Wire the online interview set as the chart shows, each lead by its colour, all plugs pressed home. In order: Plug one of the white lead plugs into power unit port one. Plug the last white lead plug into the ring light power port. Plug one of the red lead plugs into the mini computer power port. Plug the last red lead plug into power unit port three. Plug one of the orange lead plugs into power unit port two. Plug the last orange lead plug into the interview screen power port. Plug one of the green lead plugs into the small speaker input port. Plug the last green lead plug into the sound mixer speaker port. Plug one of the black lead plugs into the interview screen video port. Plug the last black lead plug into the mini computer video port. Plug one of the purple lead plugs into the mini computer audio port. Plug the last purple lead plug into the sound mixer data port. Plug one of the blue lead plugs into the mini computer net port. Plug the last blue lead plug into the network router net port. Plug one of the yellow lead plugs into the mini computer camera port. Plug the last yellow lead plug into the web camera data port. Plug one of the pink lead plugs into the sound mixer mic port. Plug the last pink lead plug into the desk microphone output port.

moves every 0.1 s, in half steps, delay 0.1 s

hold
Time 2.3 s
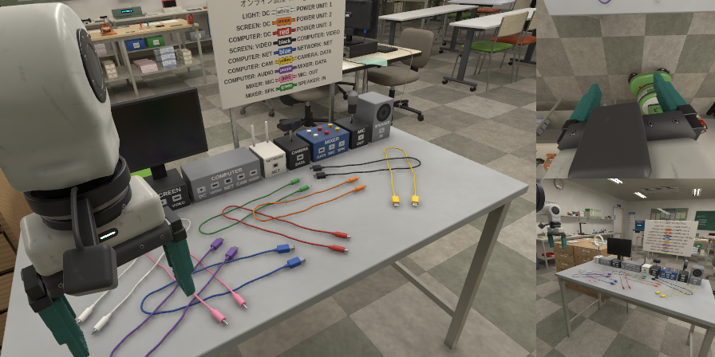C533 R464572301500600500579500561094e481516221

Re500510503
Re503532502
Re506548502
Re504540508
hold
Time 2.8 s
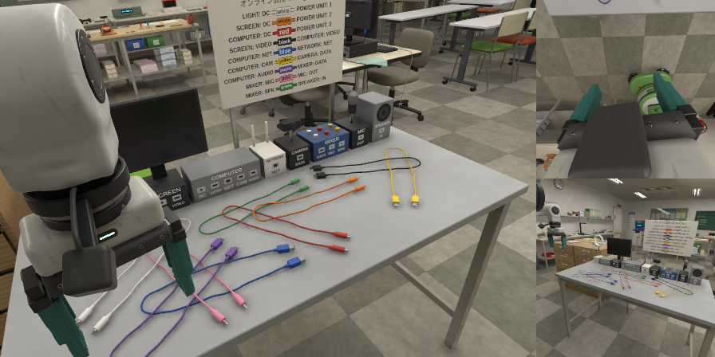C533 R464572301500600500579500562094e482522221

hold
hold
hold
B504501499
B508502498
R499500502 B512503497
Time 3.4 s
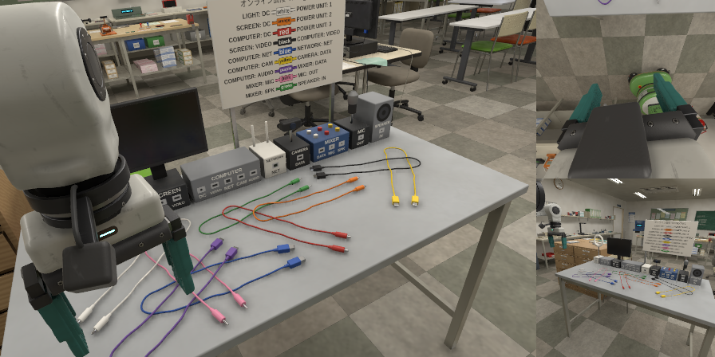C533 R463572302500600500579500561094e481524222

B516505496
B520506495
B524507494
B528508493
B531508492
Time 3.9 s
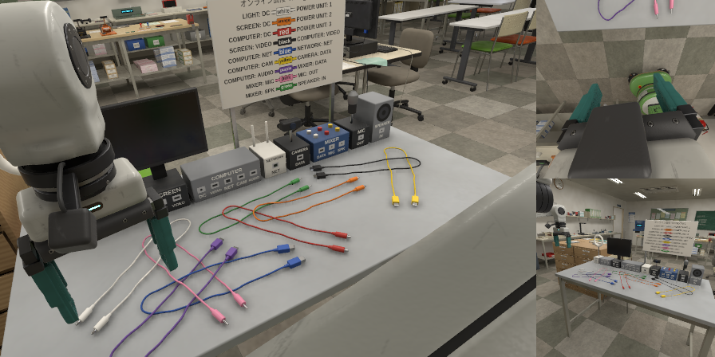C533 R456572312500600500580500560094e474524230

B534509491
B536510490
B538511490
B540511490
B541511489
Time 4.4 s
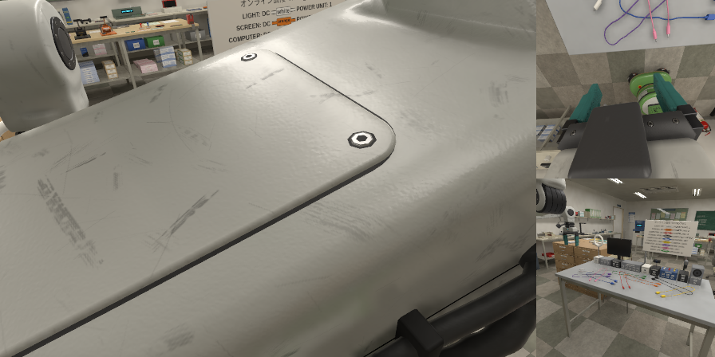C533 R444572329500600500582500557094e459524247

B542511489
B542511489
B541512489
B540512490
B540511490
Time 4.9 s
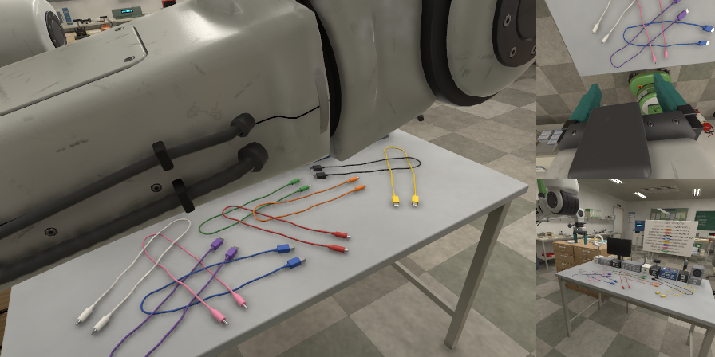C533 R431572350500600500585500553094e442524267

B538510490
B536509491
B533509491
B530509492
B527508493
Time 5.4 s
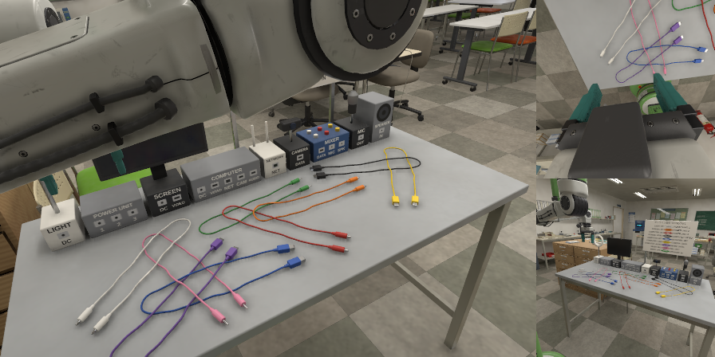C533 R420572369500600500586500550094e428524286

B523506494
B519505495
B516504496
B512503497
B507502498
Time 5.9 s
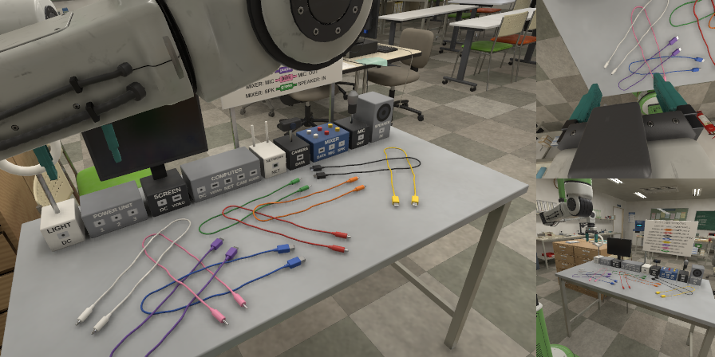C533 R414572380500600500587500549094e420524297

hold
hold
hold
R498508496500490500460
R496518492502478501460
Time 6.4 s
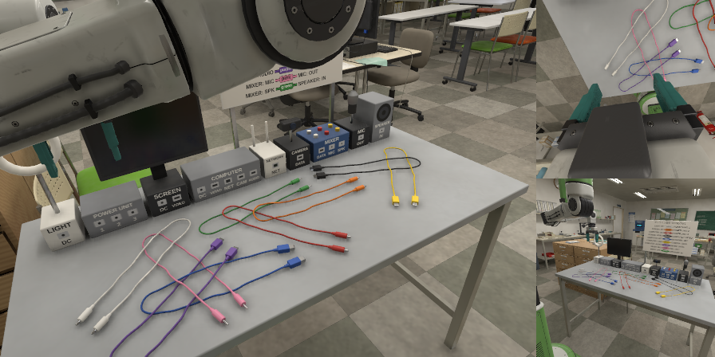C533 R414572381500600500587500549094e419524299

R493532487503464502460
R491542483503454502500
R489550478503444502500
R489554478503438505460e524540476
R487556477503436505460e526540477
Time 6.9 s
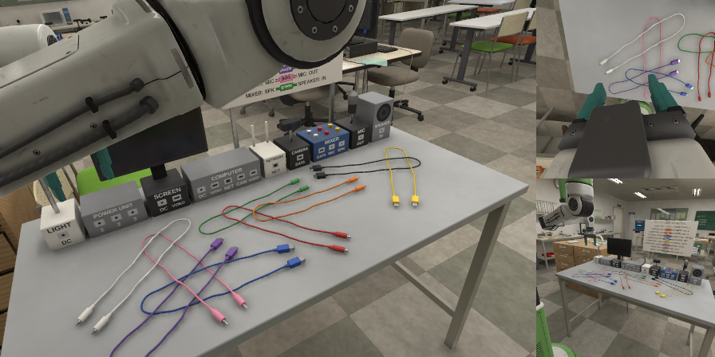C533 R411582377498600502561500579073e423532295

R487556477503436505460e526542480
R487558477502436507467
R487556477501436506500
R486556476501436506500
R486556476499436507500
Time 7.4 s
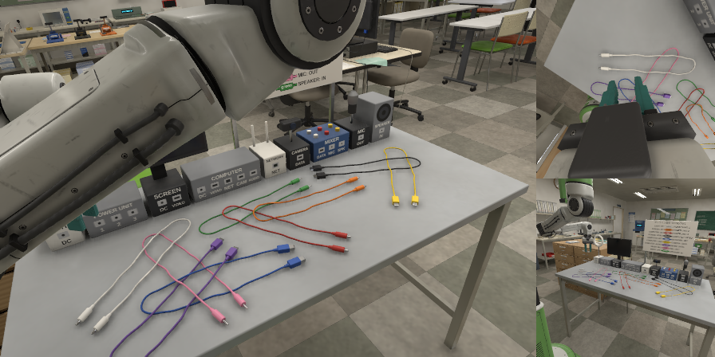C533 R408597371492600501507500600028e430543290

R487556477499436507500e527540498
R487556477498436506500e524538501
R487556477498436506500e525540504
R487556477496436505500
R487556474496436505500
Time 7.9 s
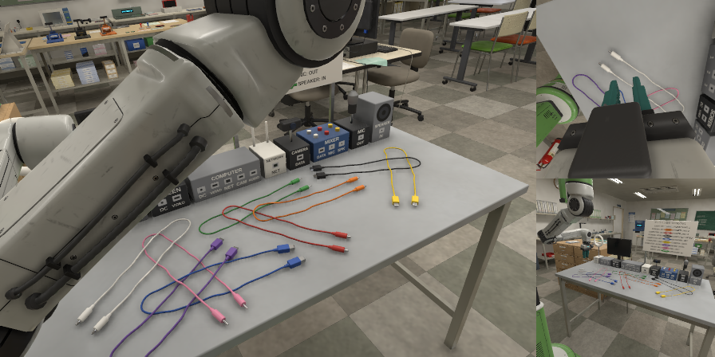C533 R404613365488599493450500587026e437555290

R487556477496436505500
R487556477496438505500
R489554478495440503500e518532519
R489544481495450503500
R493534487498460503500
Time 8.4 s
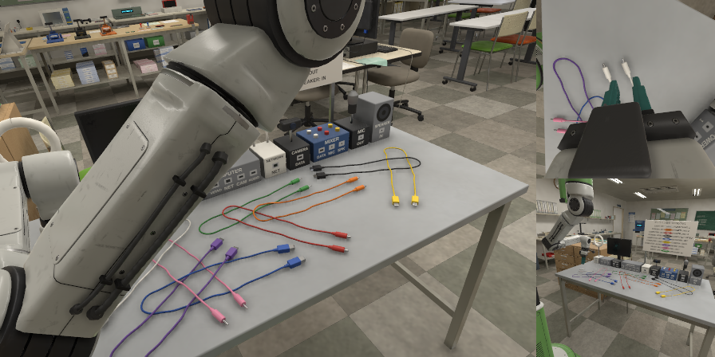C533 R401627358492598483411501546026e444566294

R495524491499472502500
R498514493499482502500
R498506496
R498502499500498500500
hold
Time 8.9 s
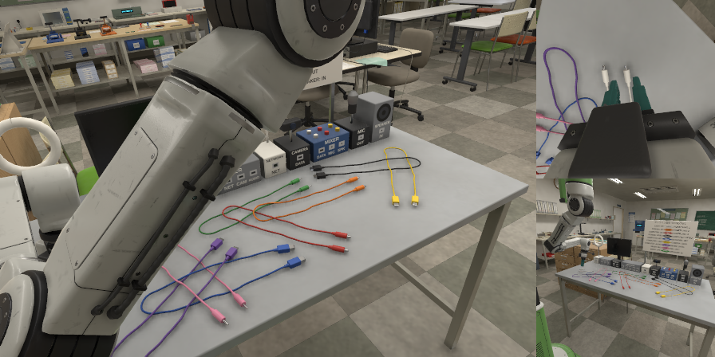C533 R400632356494598480404500529026e446570297

hold
hold
R499518502500504500495
R498538503500506500500
R499546504500506500500
R500538503e502506507
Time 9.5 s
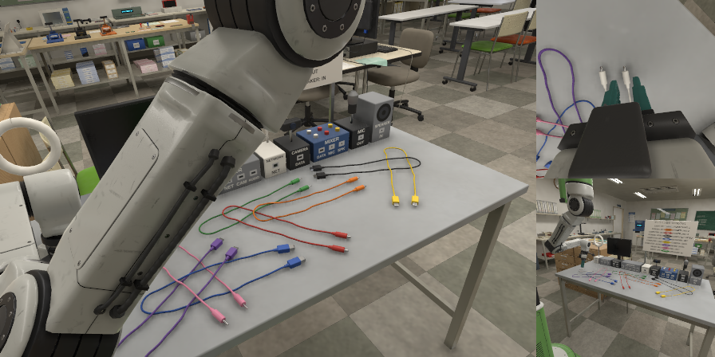C533 R399636357494598480405500531026e447571298

R500522500
hold
R500500500
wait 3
R500500500
R500504500
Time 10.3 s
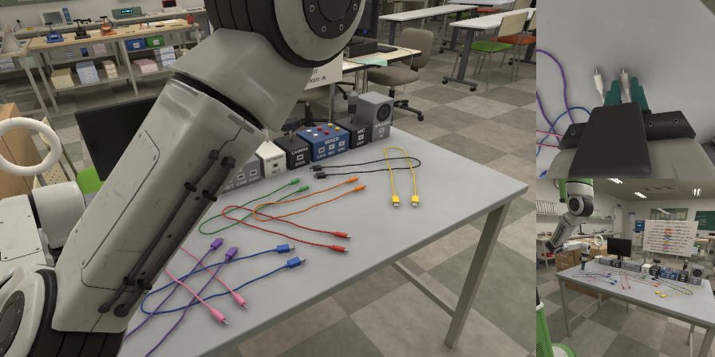C533 R399642357494598480405500532021e447572299

R500506500
R500506500
R500506500
R502506501
R502506501
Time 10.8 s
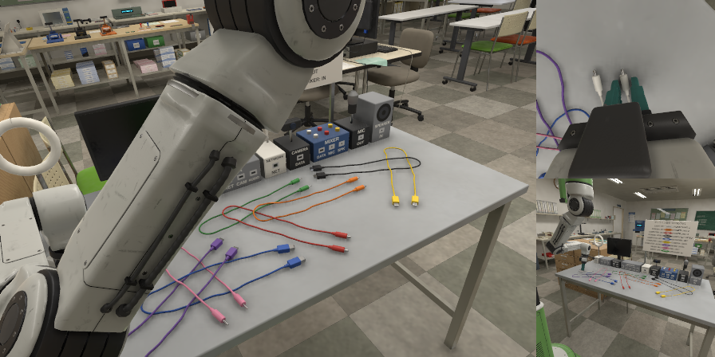C533 R399643357493598480405500532021e447572299

R500508500
R500500500
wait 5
R498498499500502500500
R498498499499502502479
hold
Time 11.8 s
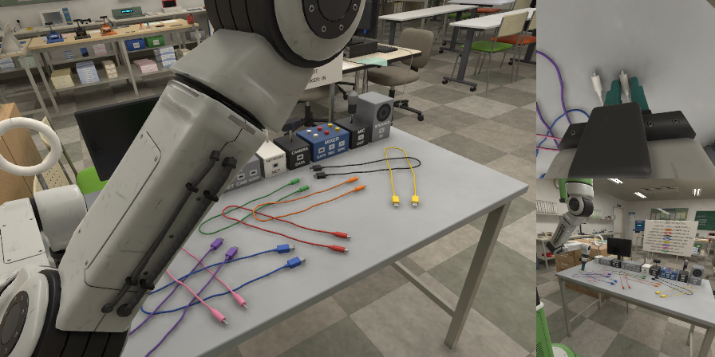C533 R399643357493598480405500533021e447572299

hold
hold
hold
hold
hold
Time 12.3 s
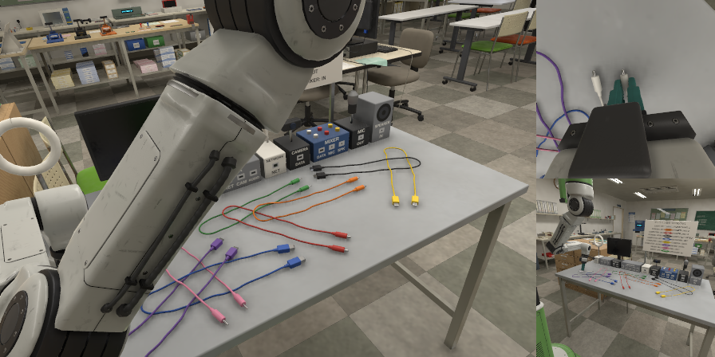C533 R399643357493598480406500533012e447572299

hold
hold
R500480500500502500500
R500460503500506500500
R497448513500524500500
R496446525498544499500
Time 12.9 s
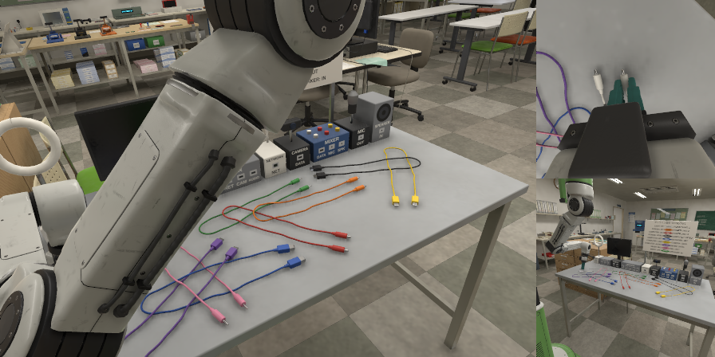C533 R399639357492598480406499535012e447571298

R492454532498558499500e464460494
R493464535500564500500e464460497
R491474537500566500500e468464498
R493478538500566500500e472468503
R492482539500566500500e473470504
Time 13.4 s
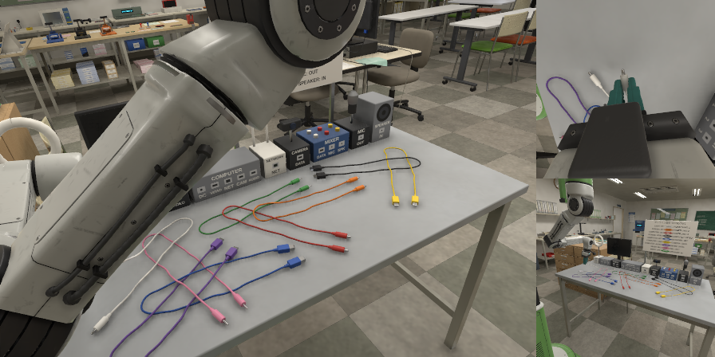C533 R397629365483598486435500576012e438562297

R492486542500566500500e474472507
R492492542500566500500e476472511
R491492544500566500500e477474513
R491494544500566500500e479476514
R492498545501566498500e478478515
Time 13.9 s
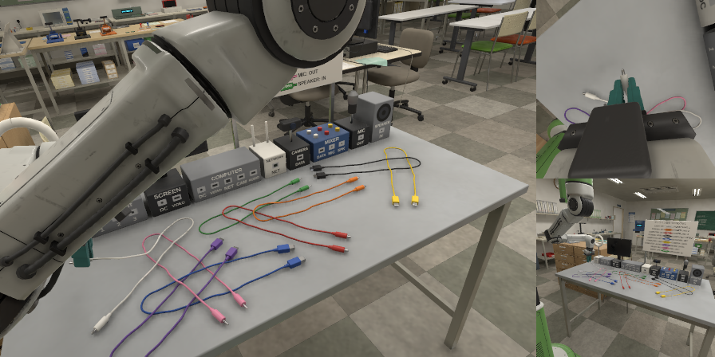C533 R395625376478598497490501599012e432554300

R491498544500564500500e479478517
R490500545500564500500e481480521
R491500547500566500500e481480524
R491502547500566500500e483484525
R491502547502566501500e483486528
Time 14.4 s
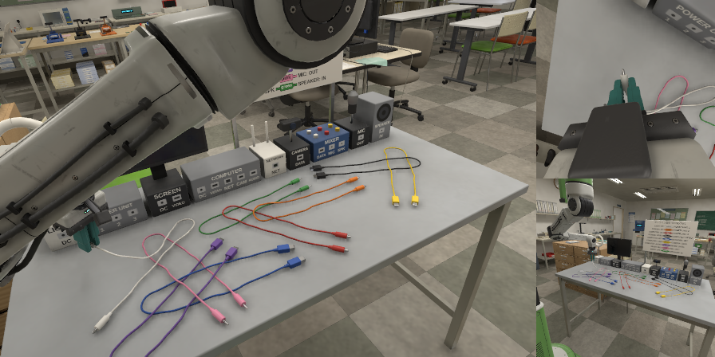C533 R393625389481598510548501588012e426549305

R488504547503564500500
R488514547501558498500
R487524546500548500500
R487534536502528501500
R490536523
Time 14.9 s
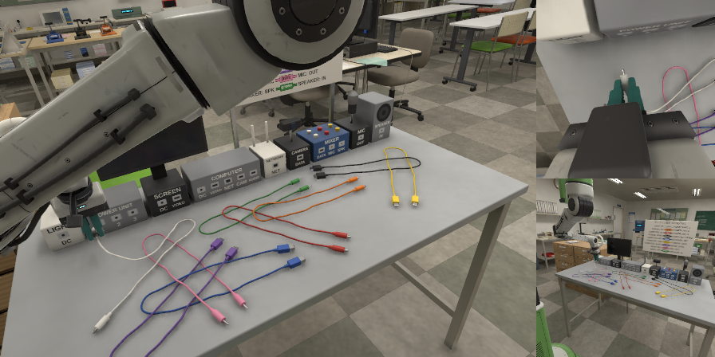C533 R390628401489598519586500551012e422547315

R493530515
R494518511
R498508506
R499502502
hold
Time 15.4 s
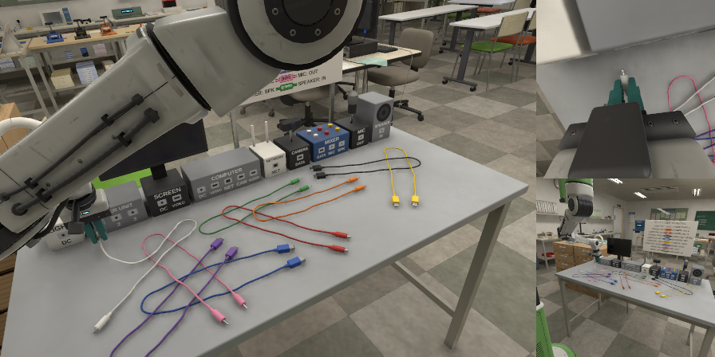C533 R388635405490597520588500547012e423551321

hold
hold
R494498511
R488498518
R487498520
R490498515
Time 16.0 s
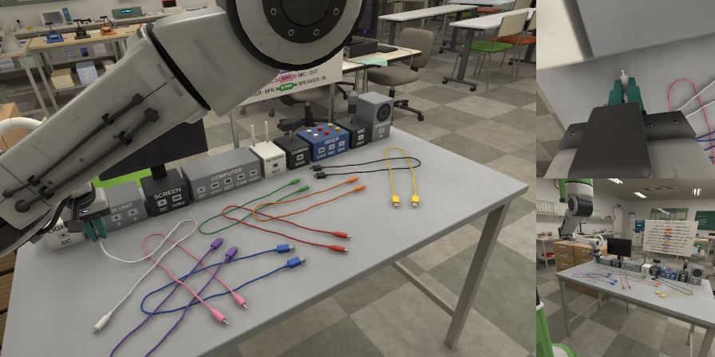C533 R386635407490597520588500547012e423551323

hold
hold
R500500500
hold
hold
hold
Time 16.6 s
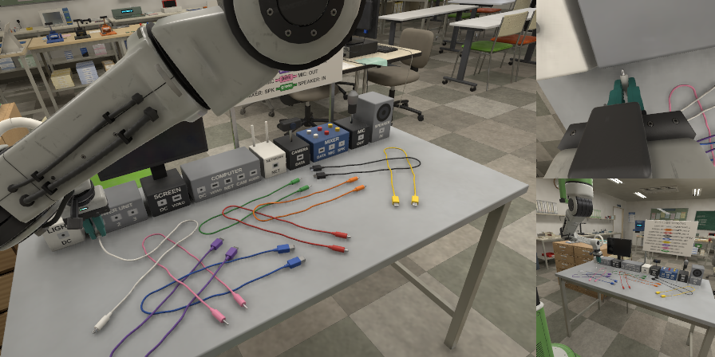C533 R385635409489597520588500547012e423551326

R502498501
R502498507
R504500511e494490511
R504500511500498500500e494490511
R501498508e498498509
R498500509
